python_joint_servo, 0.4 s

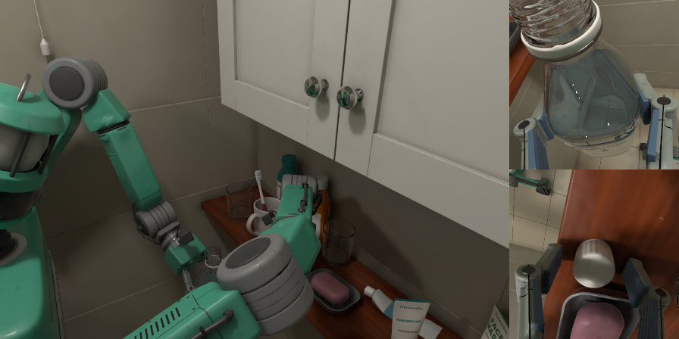R joints 112 5 64 64 -59 -79 -47, 600 -51 1149, 0 0 -100, 99 14 0, 62. L joints 149 -6 28 131 130 -42 9, 401 -48 1177, 30 -83 -48, -94 -35 0, 69. Torso joints 440. Camera 171 -621 1764, 44 78 -44, 87 -49 0
right.servo_j([1.957, 0.090, 1.109, 1.124, -1.037, -1.385, -0.819])
right.gripper.move(0.062)
left.servo_j([2.601, -0.098, 0.486, 2.290, 2.270, -0.732, 0.149])
left.gripper.move(0.069)
torso.move(0.440)

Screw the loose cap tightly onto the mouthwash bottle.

right.servo_j([1.955, 0.093, 1.112, 1.135, -1.050, -1.379, -0.807])
right.gripper.move(0.028)
left.servo_j([2.603, -0.097, 0.485, 2.293, 2.270, -0.733, 0.149])
left.gripper.move(0.067)
